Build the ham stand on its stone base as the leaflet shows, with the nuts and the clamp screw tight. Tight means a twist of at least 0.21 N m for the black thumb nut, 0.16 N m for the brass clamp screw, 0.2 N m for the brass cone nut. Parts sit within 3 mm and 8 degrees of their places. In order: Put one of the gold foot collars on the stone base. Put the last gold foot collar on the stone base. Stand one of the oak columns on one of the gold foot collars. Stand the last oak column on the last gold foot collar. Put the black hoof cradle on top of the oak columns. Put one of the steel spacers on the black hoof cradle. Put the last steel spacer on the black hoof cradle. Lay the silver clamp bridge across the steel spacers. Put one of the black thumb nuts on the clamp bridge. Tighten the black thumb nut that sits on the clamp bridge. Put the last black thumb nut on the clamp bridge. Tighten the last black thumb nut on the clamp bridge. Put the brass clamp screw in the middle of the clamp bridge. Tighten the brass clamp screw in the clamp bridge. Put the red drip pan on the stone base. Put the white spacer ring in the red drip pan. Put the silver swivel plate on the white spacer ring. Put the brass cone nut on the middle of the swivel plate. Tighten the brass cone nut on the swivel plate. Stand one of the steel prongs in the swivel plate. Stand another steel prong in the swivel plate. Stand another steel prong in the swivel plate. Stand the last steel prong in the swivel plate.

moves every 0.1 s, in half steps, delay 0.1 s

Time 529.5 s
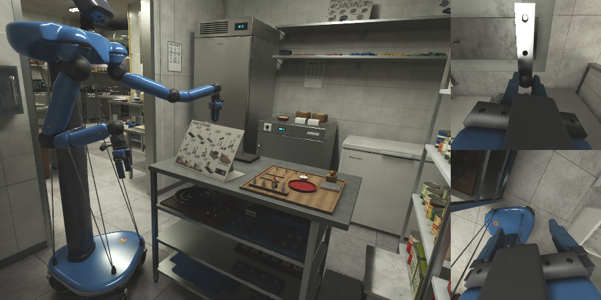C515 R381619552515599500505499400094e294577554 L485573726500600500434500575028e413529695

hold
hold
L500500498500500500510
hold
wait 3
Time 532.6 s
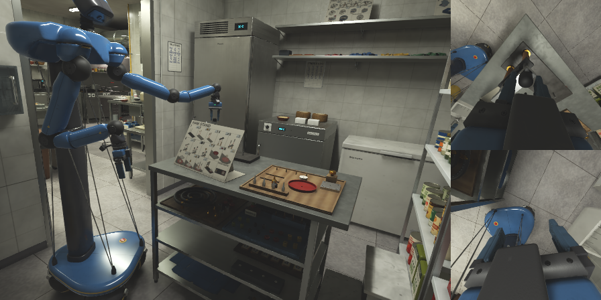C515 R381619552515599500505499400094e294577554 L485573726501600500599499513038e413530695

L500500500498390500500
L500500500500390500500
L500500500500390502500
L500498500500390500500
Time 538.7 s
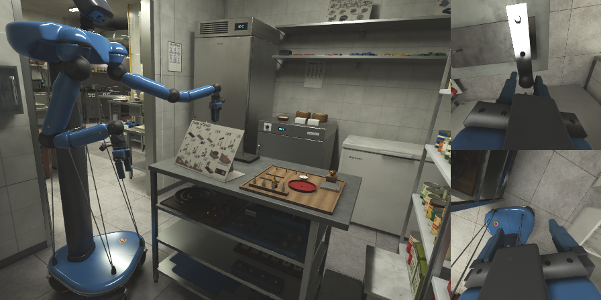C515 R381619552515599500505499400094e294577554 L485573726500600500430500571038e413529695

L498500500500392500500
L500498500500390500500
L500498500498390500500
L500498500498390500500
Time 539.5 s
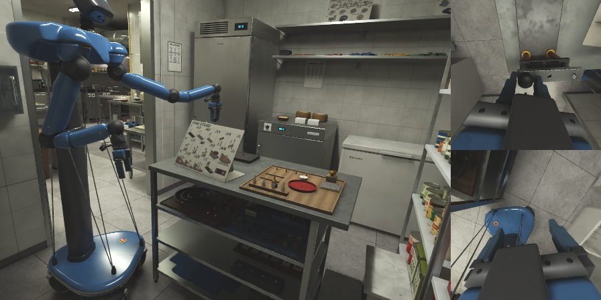C515 R381619552515599500505499400094e294577554 L485573726501600500435500424038e413530695

L500498498498392500500
L498500500498392500500
L498500500498390502500
L500500500500390502500
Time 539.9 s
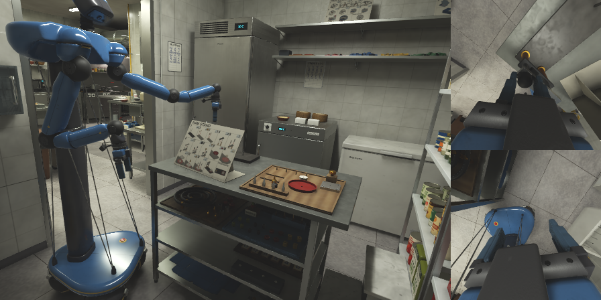C515 R381619552515599500505499400094e294577554 L485573726501600500513500401038e413530695

L500498500500390500500
L500500500500390500500
L500500500500390500500
L500498500500392500500
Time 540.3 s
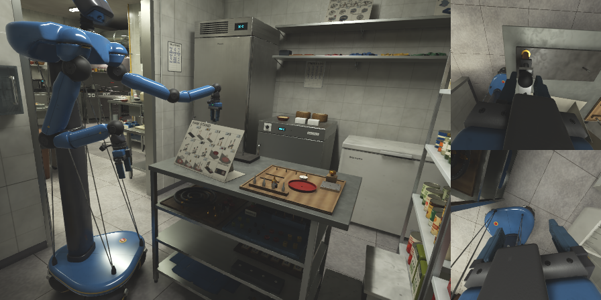C515 R381619552515599500505499400094e294577554 L485573726500600500583500444038e413529695

L498500500498392500500
L498500500500390500500
L500500500500390500500
L500498498500390500500
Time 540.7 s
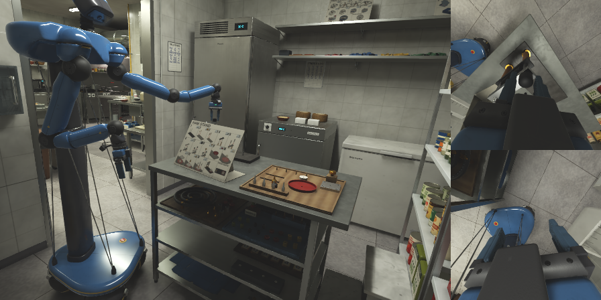C515 R381619552515599500505499400094e294577554 L485573726500600500597500523038e413529695

L500498500500390500500
L500500500500390500500
L500500500500392500500
L500500500500392500500
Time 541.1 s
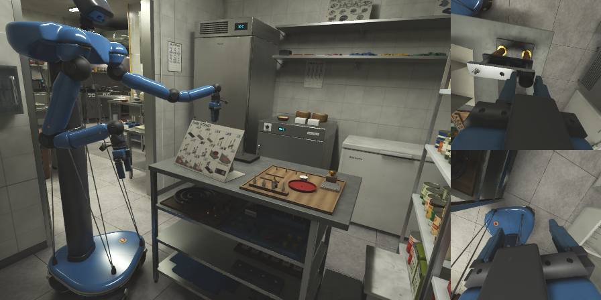C515 R381619552515599500505499400094e294577554 L485573726500600500548500588038e413529695

L500498500500398500500
L500498500500436500500
hold
hold
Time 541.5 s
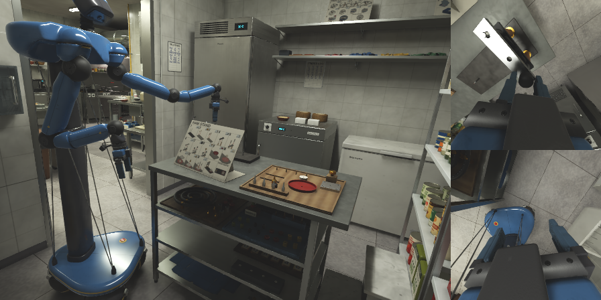C515 R381619552515599500505499400094e294577554 L485573726500600500482500598038e413529695

L498500500500500500500
hold
hold
L500498500500500500462
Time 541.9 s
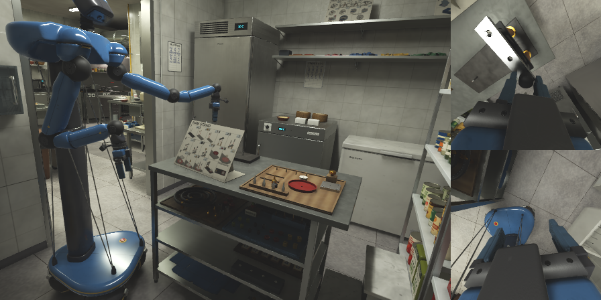C515 R381619552515599500505499400094e294577554 L485573726500600500480500598038e413529695

hold
hold
L500500500
hold
hold
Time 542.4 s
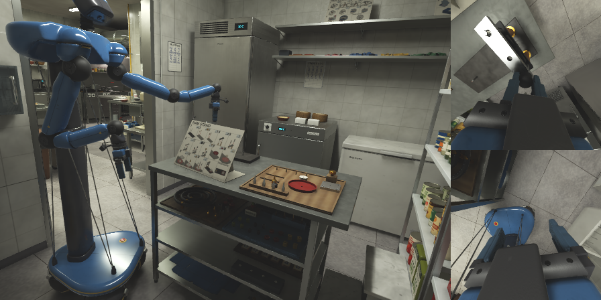C515 R381619552515599500505499400094e294577554 L485573726500600500480500598028e413529695

L500500498500508500500
L500500498500548500500
L500500498500588500500
L500500498500606500500
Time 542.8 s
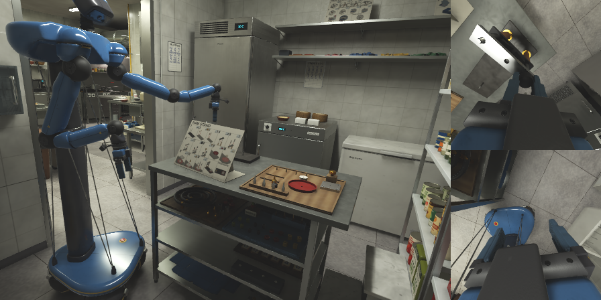C515 R381619552515599500505499400094e294577554 L485573726500600500505500600028e413529695

L500500498500608500500
L500500498500610498500
L500500498500610498500
L500500498500610500500
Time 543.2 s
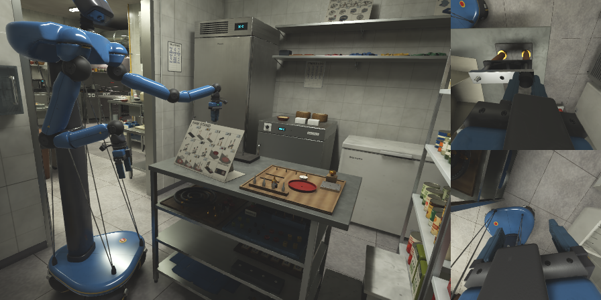C515 R381619552515599500505499400094e294577554 L485573726500600500577500564028e413529695

L500500498500610500500
L500500498500610500500
L500500498500610500500
L500500498500610498500
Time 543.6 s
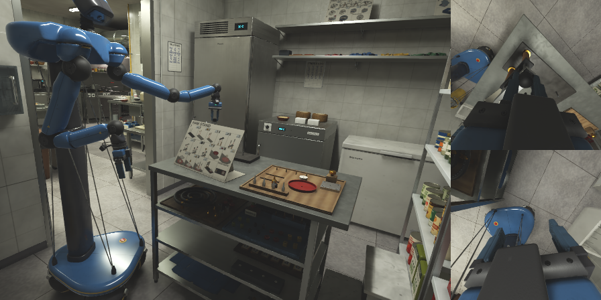C515 R381619552515599500505499400094e294577554 L485573726500600499599500485028e413529695

L500500498500608498500
L500500498500610498500
L500500498500610498500
L500500498500608500500
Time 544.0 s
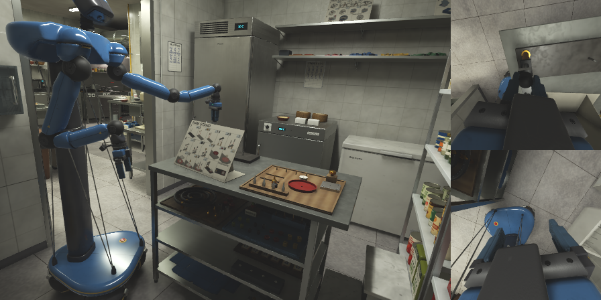C515 R381619552515599500505499400094e294577554 L485573726500600500556500417028e413529695

L498500498500610500500
L498500498500610500500
L498500498500610500500
L498500498500610500500
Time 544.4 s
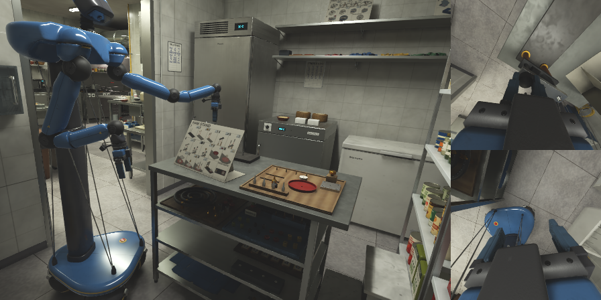C515 R381619552515599500505499400094e294577554 L485573726500600500476500403028e413529695

L498500498500610500500
L500500498502610500500
L500500498502610498500
L500500498500608498500
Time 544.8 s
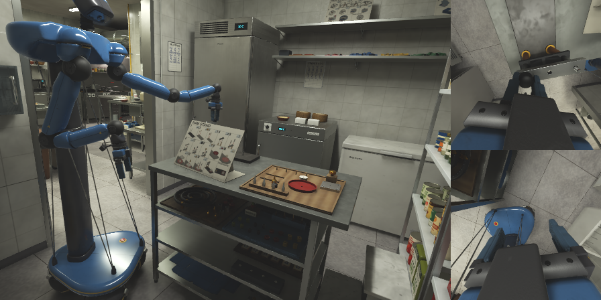C515 R381619552515599500505499400094e294577554 L485573726500600500412500453028e413529695

L500500498500608498500
L500500500500610498500
L500500500500610498500
L500500498500610498500
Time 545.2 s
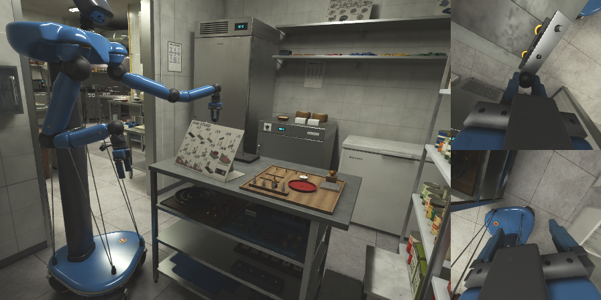C515 R381619552515599500505499400094e294577554 L485573726500600500406500534028e413529695

L500500498500602498500
L500500498500564498500
hold
hold
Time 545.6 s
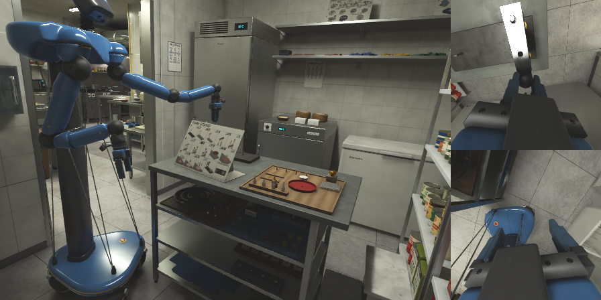C515 R381619552515599500505499400094e294577554 L485573726500600500441500581028e413529695

hold
L500500498500500500510
hold
hold
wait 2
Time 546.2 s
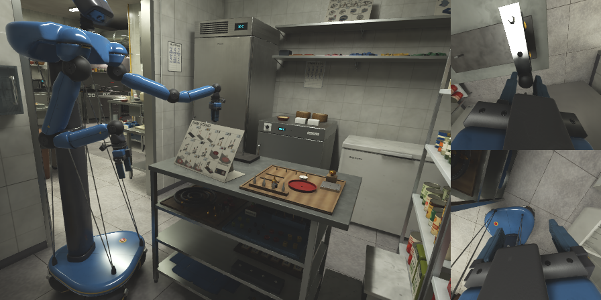C515 R381619552515599500505499400094e294577554 L485573726500600500442500581038e413530694

hold
L500498502500476500500
L500500502498434500500
L500500500498406500500
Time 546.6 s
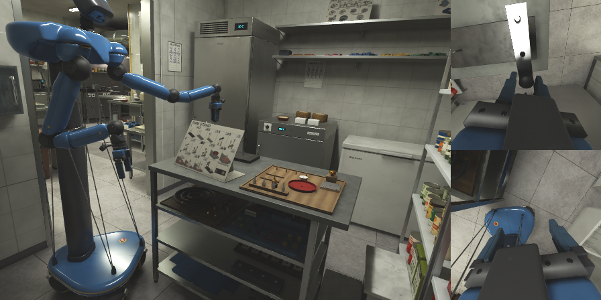C515 R381619552515599500505499400094e294577554 L485573726500600500430500572038e413529694

L500498500500398500500
L500498500500396500500
L498500500500396500500
L498500500500396500500
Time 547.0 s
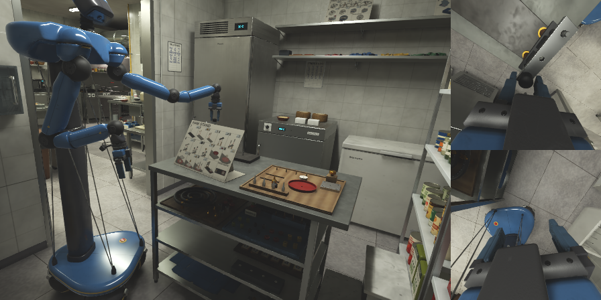C515 R381619552515599500505499400094e294577554 L485573726501600500400501502038e413529695

L500500500500398500500
L500500500498398500500
L500498500498396500500
L500498500500396502500
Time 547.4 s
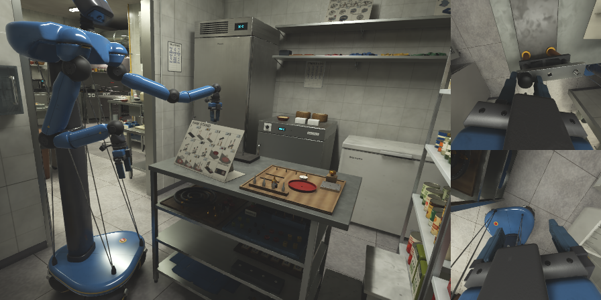C515 R381619552515599500505499400094e294577554 L485574726501600500428500431038e413530695

L500500500500396502500
L500500500500398500500
L498500500500398500500
L498498500498396500500
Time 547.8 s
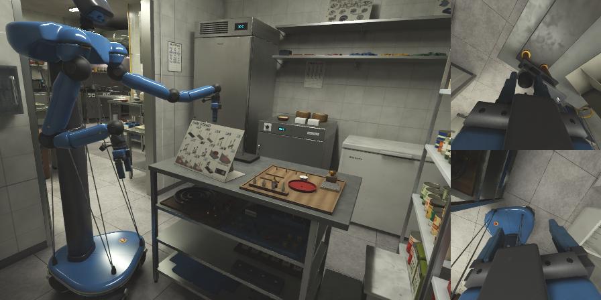C515 R381619552515599500505499400094e294577554 L485573726500600500498500400038e413529695

L500498500498396500500
L500500500500396500500
L500500498500398500500
L500500498500398500500
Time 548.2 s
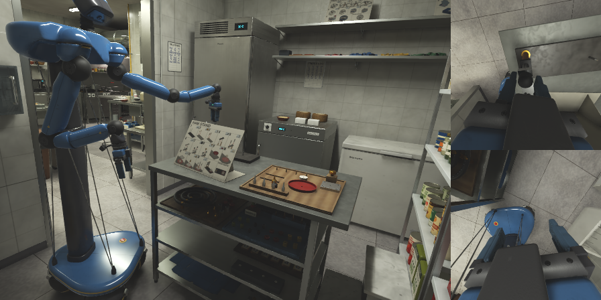C515 R381619552515599500505499400094e294577554 L485574726500600500570500428038e413529695

L500498500500396500500
L500498500500398500500
L498500500500398500500
L498500500498396500500
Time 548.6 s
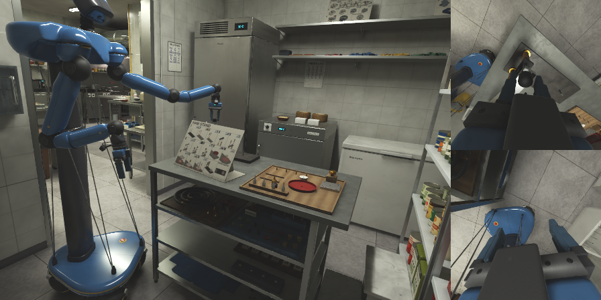C515 R381619552515599500505499400094e294577554 L485573726500600500600500499038e413529695

L500500500498396500500
L500498500500396500500
L500498500500398500500
L500500500500398500500
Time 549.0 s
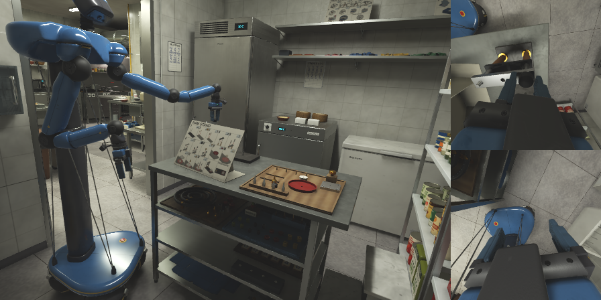C515 R381619552515599500505499400094e294577554 L485573726500600500571500570038e413529695

L500500500500396500500
L500500500500420500500
L500500500500462500500
hold
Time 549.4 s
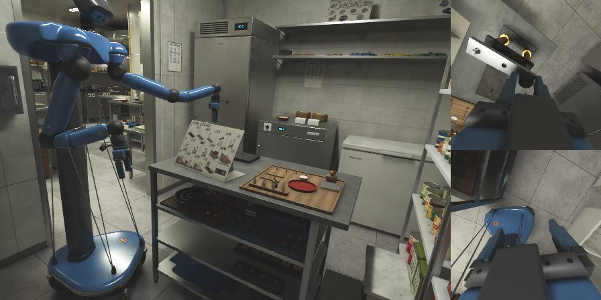C515 R381619552515599500505499400094e294577554 L485574726500600500514500599038e413529695

hold
L500498500500502500462
hold
hold
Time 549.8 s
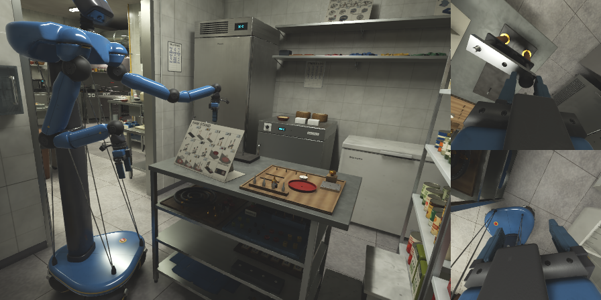C515 R381619552515599500505499400094e294577554 L485573726500600500513500599038e413529695

hold
hold
hold
L498500498500508500500
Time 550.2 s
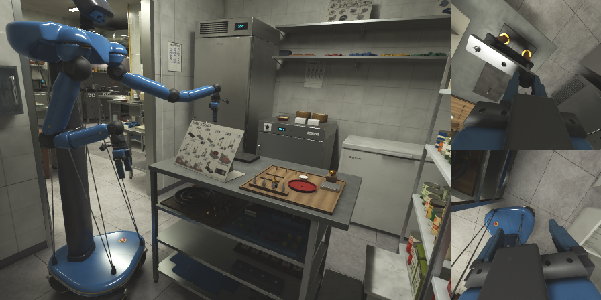C515 R381619552515599500505499400094e294577554 L485573726500600500513500599028e413529695

L498500498500546500500
L498500498500586500500
L498500498500604500500
L498500498500608500500
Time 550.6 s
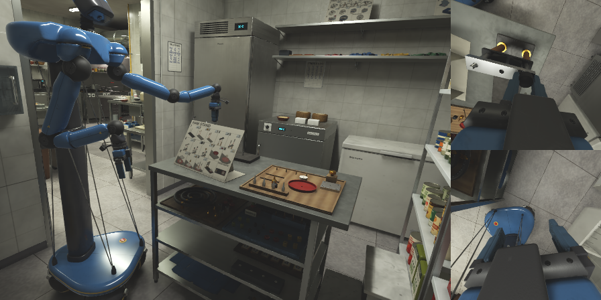C515 R381619552515599500505499400094e294577554 L485573726500600500554500584028e413529695

L498500498500608500500
L498500500500610500500
L500500500500610500500
L500500500502608500500
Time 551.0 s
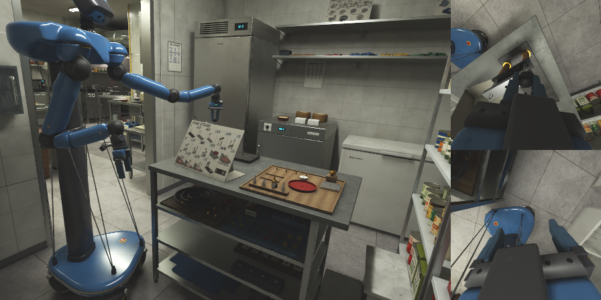C515 R381619552515599500505499400094e294577554 L485573726500600499599500517028e413529695

L500500500502608498500
L500500498500608500500
L500500498500608500500
L500500498500608500500
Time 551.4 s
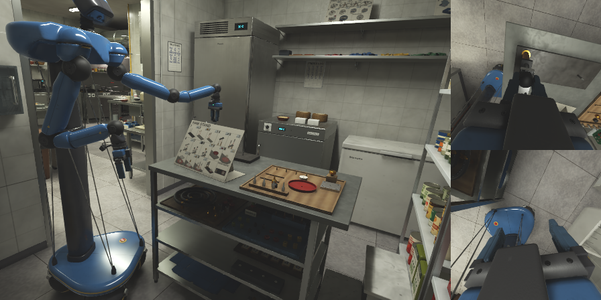C515 R381619552515599500505499400094e294577554 L485573726500600500579500439028e413529695

L500500500500608500500
L500500498500608500500
L500500498500608500500
L500500498500608500500
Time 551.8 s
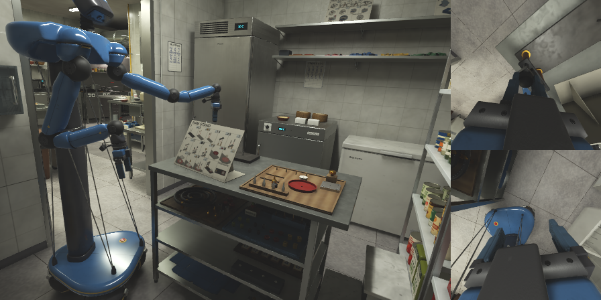C515 R381619552515599500505499400094e294577554 L485574726500600500509500400028e413529695

L500500498500610500500
L500500498500610498500
L500500498500610498500
L500500498500610500500
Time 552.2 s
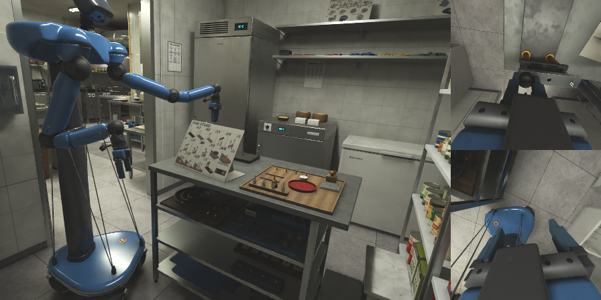C515 R381619552515599500505499400094e294577554 L485574726500600499434500425028e413529695

L500500498502612500500
L500500498500606500500
L500500498500566500500
L500500500500524498500
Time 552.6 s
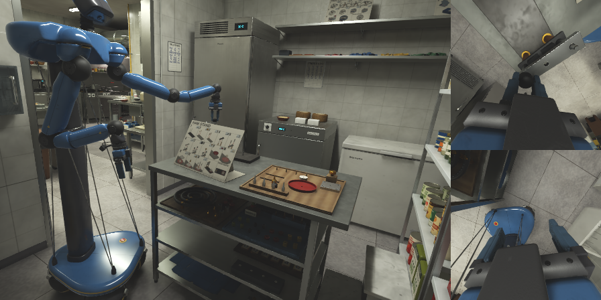C515 R381619552515599500505499400094e294577554 L485574726500600499400500491029e413529695

hold
hold
L500500500500502500510
hold
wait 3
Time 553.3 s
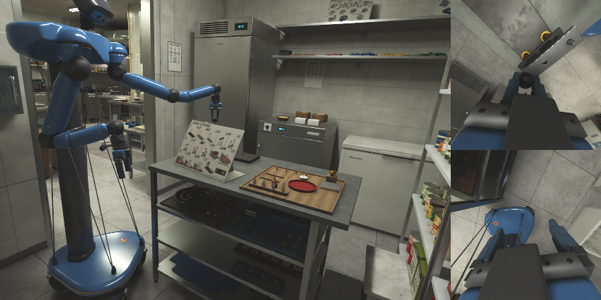C515 R381619552515599500505499400094e294577554 L485574726500600499400500495028e413529695

hold
hold
hold
L500478500500500500506
L500460500
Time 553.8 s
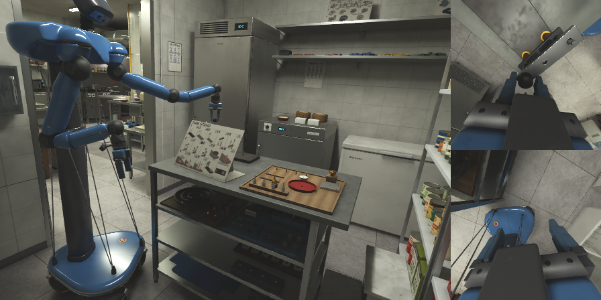C515 R381619552515599500505499400094e294577554 L485574726500600499400500496038e413529695

L500454500
L498462500
L498476500
hold
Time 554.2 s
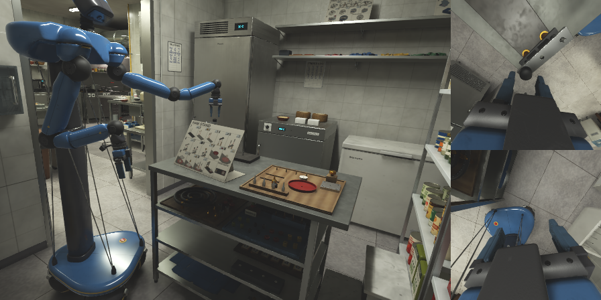C515 R381619552515599500505499400094e294577554 L485565726500600499400500496044e414526695

hold
hold
B501497501
B503488504
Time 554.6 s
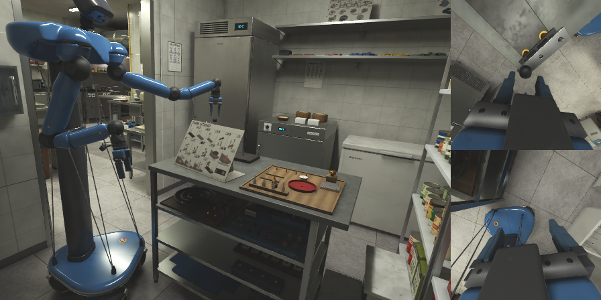C515 R381619552515599500505499400094e294577554 L485564726500600499400500496044e414526695

B506476509
B509464513
B512454515
B514445518
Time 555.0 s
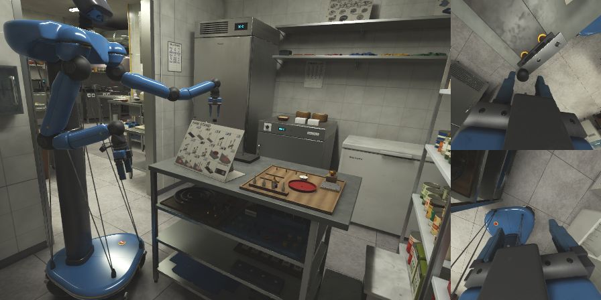C515 R384618545515599499508498400094e297577544 L484565722500600499400500494044e414526688

B515441520
B515440521
B515443520
B514447519
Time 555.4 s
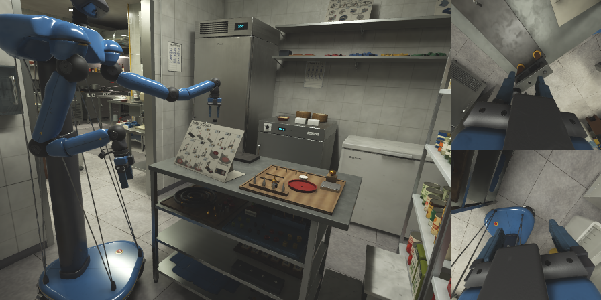C515 R394619522515599501513499401094e307577517 L484564704500600500401500488044e415526668

B512454516
B509463513
B507474509
B503486505
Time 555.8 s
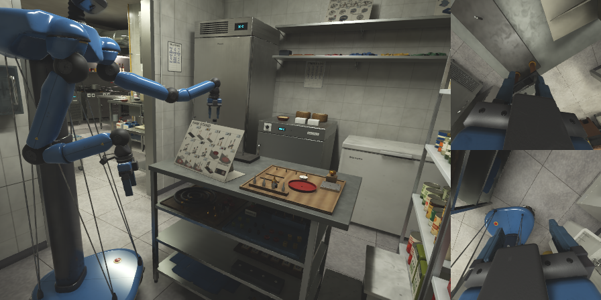C515 R403619505515599502518499402094e317577497 L484564692500600500401500483044e417526653

B502495502
B503497501
B507494503
L504500498 B511489505
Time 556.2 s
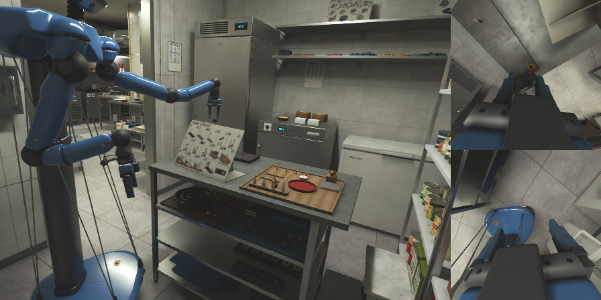C515 R405618503515599502519499402094e319577492 L484564690500600499402500482044e418526650

B516485506
B519481508
B522479510
B525476511
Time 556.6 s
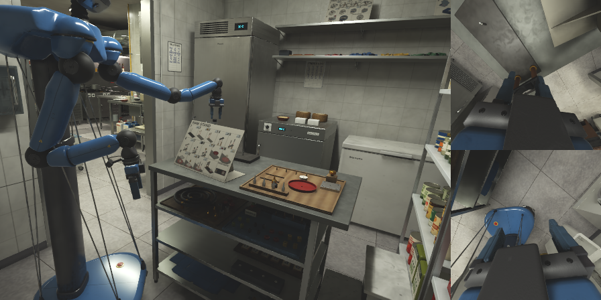C515 R413619499515599502521499402094e328577487 L488564688500600499402500480044e423526646

B528474512
B530472513
B532470514
B535467515
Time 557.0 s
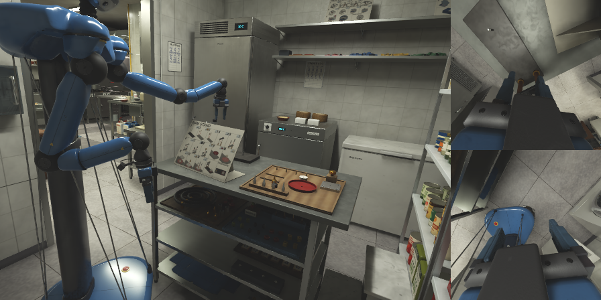C515 R428618493515599503525499403094e343577477 L496564684500600499403500476044e433526640

B537465516
B538464516
B538464517
B538464517
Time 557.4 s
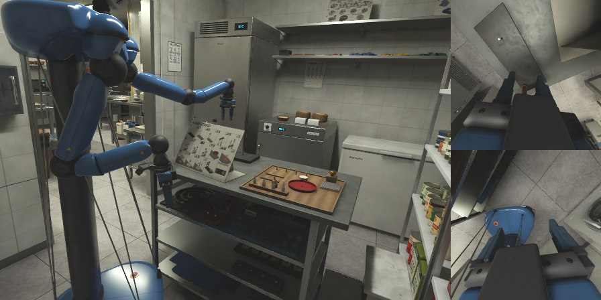C515 R449619484514599503530499404094e365577465 L508564678500600500404500472044e446526631

L498500502 B538464517
B538465516
B537465516
B536466516
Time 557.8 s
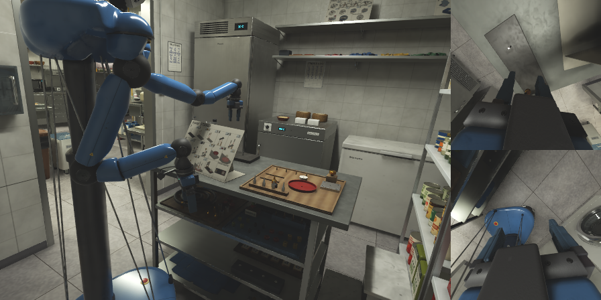C515 R471619477514599504534499406094e388577453 L519564674500600500406500467044e461526624

B535467515
B533469514
B530471513
B527474512
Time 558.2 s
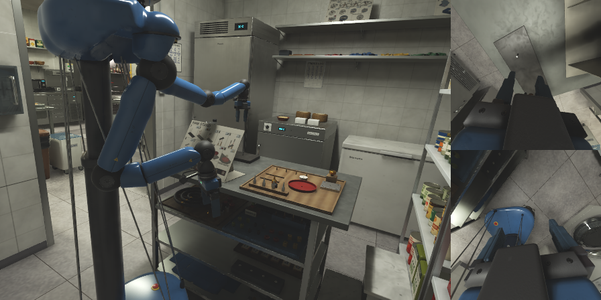C515 R492619471514599505539499408094e409577443 L531564670500600500407500462044e474526617

B525476511
B522479510
B518482508
B515486507
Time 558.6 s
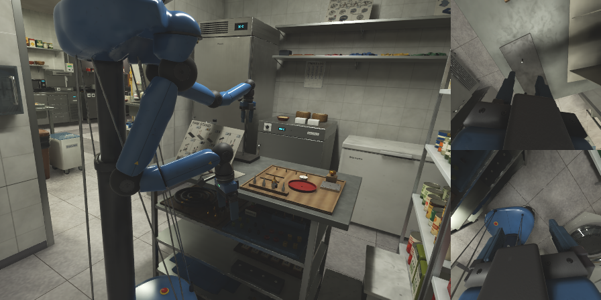C515 R507619467514599505542499409094e425577437 L539564668500600500409500459044e484526613

B512489505
B508493503
B503496502
hold
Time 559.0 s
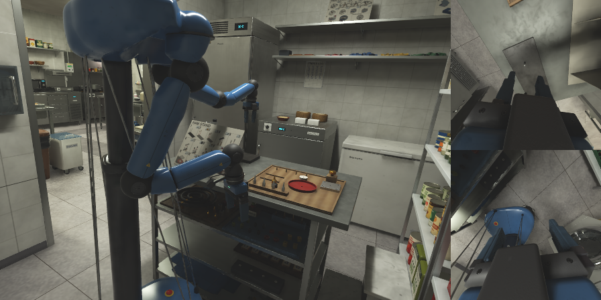C515 R514619465514599506543499410094e433577434 L543564666500600500409500458044e489526611

hold
hold
hold
hold
